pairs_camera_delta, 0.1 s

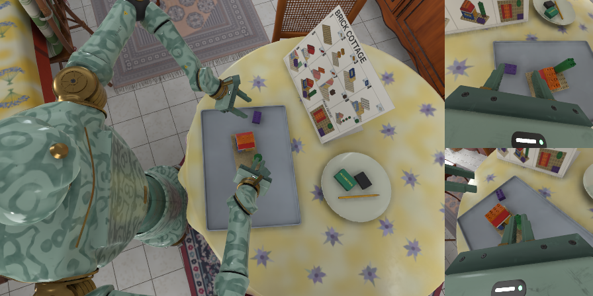R 128 52 910, 34 -53 77, 89 43 -10, 12. L 87 -150 976, 74 35 57, -25 93 -26, 57. Base. Camera 1039, 1 -25 -97

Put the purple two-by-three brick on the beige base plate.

R: position x=-4 y=+48 z=-30 rotation rx=-0.4 ry=+1.7 rz=+5.8 | L: position x=+36 y=+7 z=+39 rotation rx=+0.0 ry=+0.4 rz=-1.1 | base forward=+0 left=+0 turn_left=+0.0
